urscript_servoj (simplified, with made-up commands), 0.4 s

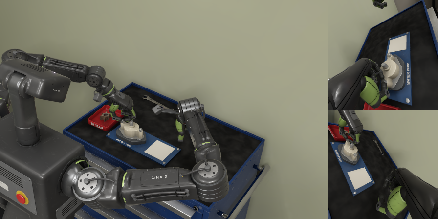R joints 120 63 -110 110 95 -57 18, 488 -233 1103, -1 0 -100, 86 51 -1, 10, tips 17 29 107, 18 64 108, 6 44 74, -10 40 66, -21 39 60. L joints 100 34 -102 97 94 -46 6, 514 43 1020, -1 0 -100, -55 84 1, 2, tips 18 -35 106, 19 -58 107, 7 -44 65, -10 -42 58, -22 -41 52. Torso joints 449. Base. Camera -595 -804 2111, 69 41 -59, 55 -84 6
right: servoj([2.1024, 1.0911, -1.9231, 1.9196, 1.6531, -0.9922, 0.3116])
right: rq_move(229)
right: set_thumb([0.017, 0.029, 0.107])
right: set_index([0.018, 0.064, 0.108])
right: set_middle([0.006, 0.044, 0.074])
right: set_ring([-0.010, 0.040, 0.066])
right: set_little([-0.021, 0.039, 0.060])
left: servoj([1.7533, 0.6020, -1.7889, 1.6894, 1.6487, -0.8022, 0.0976])
left: rq_move(251)
left: set_thumb([0.018, -0.035, 0.106])
left: set_index([0.019, -0.058, 0.107])
left: set_middle([0.007, -0.044, 0.065])
left: set_ring([-0.010, -0.042, 0.058])
left: set_little([-0.022, -0.041, 0.052])
set_torso([0.449])
set_base([0.000, 0.000, 0.0000])

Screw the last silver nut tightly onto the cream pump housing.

right: servoj([2.1027, 1.0914, -1.9232, 1.9204, 1.6530, -0.9925, 0.3119])
right: rq_move(230)
right: set_little([-0.021, 0.040, 0.059])
left: servoj([1.7197, 0.6029, -1.7516, 1.6490, 1.7423, -0.8243, -0.0806])
left: rq_move(238)
left: set_thumb([0.018, -0.031, 0.106])
left: set_index([0.019, -0.062, 0.107])
left: set_middle([0.007, -0.044, 0.067])
left: set_ring([-0.010, -0.042, 0.059])
left: set_little([-0.022, -0.041, 0.053])
set_base([0.000, 0.000, -0.0002])
